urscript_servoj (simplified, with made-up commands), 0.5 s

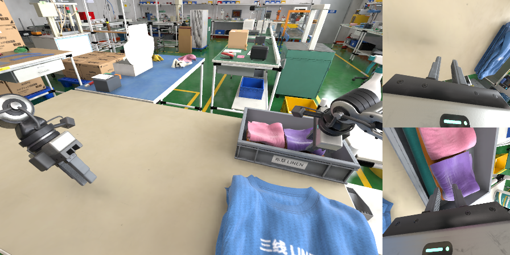R joints 83 29 -86 69 -116 66 -46, 658 -177 93, 50 1 -86, 86 1 50, 30. L joints 81 101 -90 112 -60 73 9, 306 378 91, 6 -52 -85, 9 -85 52, 26. Torso joints 355. Base. Head 20 34. Camera 123 30 447, 77 28 -57, 34 -94 0
right: servoj([1.4564, 0.4997, -1.4925, 1.1993, -2.0289, 1.1551, -0.8057])
right: rq_move(186)
left: servoj([1.4050, 1.7710, -1.5677, 1.9500, -1.0497, 1.2818, 0.1620])
left: rq_move(195)
set_torso([0.355])
set_base([0.000, 0.000, 0.0000])
set_head([0.3512, 0.6011])

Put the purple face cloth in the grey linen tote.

right: servoj([1.5059, 0.5414, -1.4766, 1.2960, -2.0048, 1.2368, -0.7765])
set_base([0.000, 0.000, -0.0001])
